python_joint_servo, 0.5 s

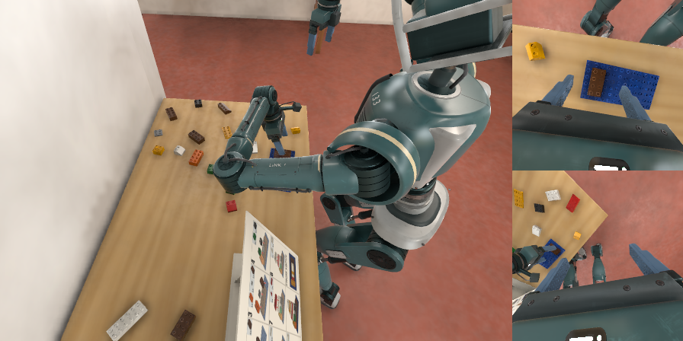R joints 125 47 -105 102 115 -97 53, 429 -217 321, 0 0 -100, 0 -100 0, 110. L joints 67 28 -78 101 91 -90 -79, 367 45 78, -31 -18 -93, -50 87 0, 84. Torso joints 325. Base. Camera 5 652 815, 38 -48 -79, -77 -64 2
right.servo_j([2.186, 0.827, -1.826, 1.782, 2.012, -1.688, 0.927])
right.gripper.move(0.110)
left.servo_j([1.177, 0.490, -1.365, 1.766, 1.593, -1.579, -1.382])
left.gripper.move(0.084)
torso.move(0.325)
base.move(0.000, 0.000, 0.000)

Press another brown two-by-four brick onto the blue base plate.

left.servo_j([1.156, 0.492, -1.310, 1.794, 1.571, -1.613, -1.323])
